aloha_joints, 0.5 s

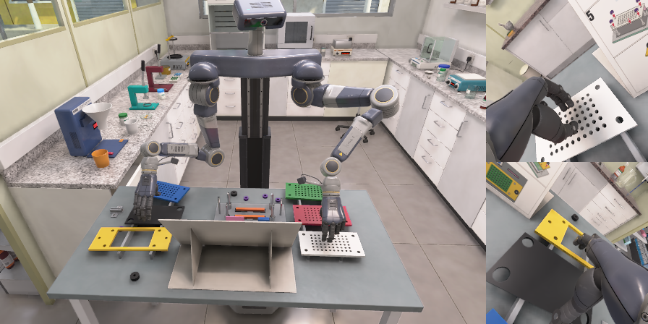R joints 30 2 24 109 30 -85 -49, 362 -405 71, 4 0 -100, 100 -1 4, 96, tips 15 -33 109, 21 125 110, 4 127 111, -13 127 108, -29 121 88. L joints 52 92 -131 101 25 -35 94, 506 247 77, 5 0 -100, -100 3 -5, 24, tips 15 -27 124, 23 -66 126, 6 -67 125, -10 -40 66, -21 -39 59. Torso joints 690. Base. Camera 1283 -4 854, -85 -4 -52, -3 100 -2
[0.913, 1.598, -2.287, 1.765, 0.437, -0.619, 1.636, 0.25, 0.015, -0.027, 0.124, 0.023, -0.066, 0.126, 0.006, -0.067, 0.125, -0.010, -0.040, 0.066, -0.021, -0.039, 0.059, 0.515, 0.031, 0.415, 1.898, 0.520, -1.485, -0.849, 1.00, 0.015, -0.033, 0.109, 0.021, 0.125, 0.110, 0.004, 0.127, 0.111, -0.013, 0.127, 0.108, -0.029, 0.121, 0.088, 0.690, 0.000, 0.000, 0.000]

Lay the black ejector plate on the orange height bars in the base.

[0.913, 1.598, -2.287, 1.765, 0.437, -0.619, 1.636, 0.25, 0.015, -0.027, 0.124, 0.023, -0.067, 0.125, 0.007, -0.067, 0.125, -0.010, -0.040, 0.066, -0.022, -0.039, 0.060, 0.514, -0.006, 0.416, 1.849, 0.542, -1.402, -0.878, 1.00, 0.015, -0.021, 0.118, 0.021, 0.118, 0.117, 0.004, 0.116, 0.120, -0.013, 0.117, 0.116, -0.028, 0.113, 0.095, 0.690, 0.000, 0.000, 0.000]
